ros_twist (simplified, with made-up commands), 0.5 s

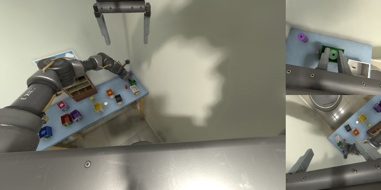R 440 30 513, 0 0 -100, 0 100 0, 110. L 690 59 73, 27 -49 -83, -87 -48 0, 21. Base. Camera 120 -4 670, 55 -3 -84, -6 -100 0

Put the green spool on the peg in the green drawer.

right_twist: {linear: {x: 0.000, y: 0.000, z: 0.000}, angular: {x: 0.00, y: 0.00, z: 0.00}}
right_gripper: {position: 0.110}
left_twist: {linear: {x: 0.001, y: -0.001, z: -0.055}, angular: {x: 0.00, y: 0.00, z: 0.00}}
left_gripper: {position: 0.019}
cmd_vel: {linear: {x: 0.000, y: 0.000}, angular: {z: 0.000}}
